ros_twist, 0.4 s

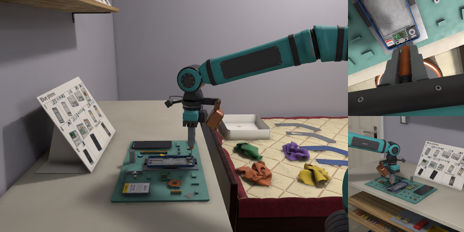R 560 -158 888, 0 -1 -100, -10 -100 1, 15. Base. Camera 538 821 1274, 8 -95 -29, -100 -8 -1

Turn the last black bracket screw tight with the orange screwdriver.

twist: {linear: {x: 0.001, y: 0.000, z: 0.012}, angular: {x: 0.00, y: 0.00, z: 0.48}}
gripper: {position: 0.000}
cmd_vel: {linear: {x: 0.000, y: 0.000}, angular: {z: 0.000}}
